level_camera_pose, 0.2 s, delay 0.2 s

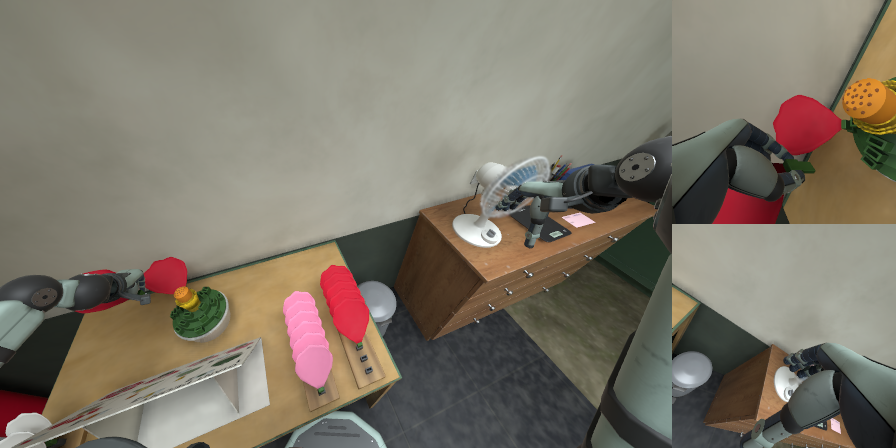R 346 304 307, 0 100 0, 3 0 100, 81, tips 13 -10 103, 18 89 104, 3 90 105, -11 90 102. L -546 580 305, -24 97 -6, 24 0 -97, 4, tips 13 -28 104, 13 -52 105, 6 -38 53, -8 -36 47. Base. Camera 825, 0 71 71, 100 0 0
R587576327500600500503500600081t500500500i500500500m500500500r500500500 L364645326476597494524500403004t500500500i500500500m500500500r500500500 B500500500

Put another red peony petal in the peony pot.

L367662326476597494524500403000t501489496i502513496
